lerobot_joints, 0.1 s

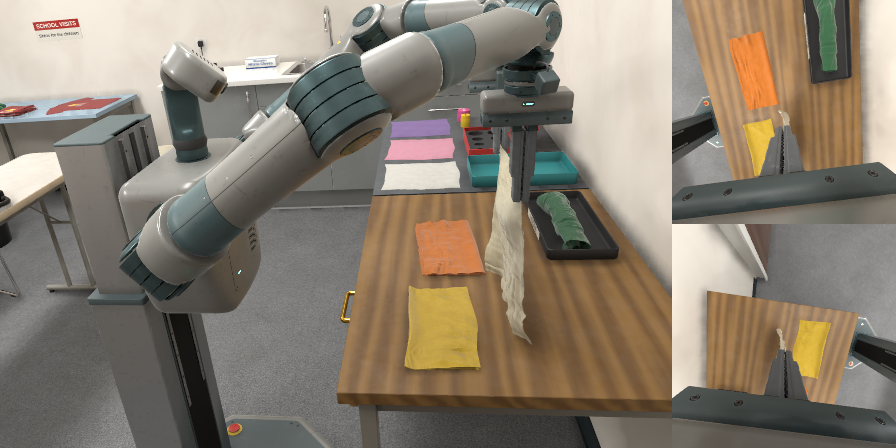R joints 130 18 -114 70 -51 95 -44, 653 -119 1136, 0 0 -100, -100 0 0, 2. L joints 131 19 -117 71 129 -94 -46, 654 137 1134, 0 1 -100, 100 -1 0, 2. Torso joints 574. Base. Camera 500 -989 1497, -16 89 -42, 99 13 -9
{"right_j1.pos": 130.2, "right_j2.pos": 17.7, "right_j3.pos": -113.9, "right_j4.pos": 70.1, "right_j5.pos": -51.4, "right_j6.pos": 94.8, "right_j7.pos": -44.1, "right_grip.pos": 1, "left_j1.pos": 131.4, "left_j2.pos": 18.9, "left_j3.pos": -116.6, "left_j4.pos": 71.2, "left_j5.pos": 129.5, "left_j6.pos": -93.9, "left_j7.pos": -46.1, "left_grip.pos": 2, "t1.pos": 574.2, "forward.pos": 0.0, "left.pos": 0.0, "turn_left.pos": 0.0}

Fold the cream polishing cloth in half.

{"right_j1.pos": 128.7, "right_j2.pos": 18.0, "right_j3.pos": -114.3, "right_j4.pos": 70.9, "right_j5.pos": -52.5, "right_j6.pos": 93.1, "right_j7.pos": -44.0, "right_grip.pos": 0, "left_j1.pos": 130.2, "left_j2.pos": 19.0, "left_j3.pos": -117.8, "left_j4.pos": 72.1, "left_j5.pos": 128.9, "left_j6.pos": -91.5, "left_j7.pos": -46.2, "left_grip.pos": 4, "t1.pos": 574.7, "forward.pos": 0.0, "left.pos": 0.1, "turn_left.pos": 0.0}
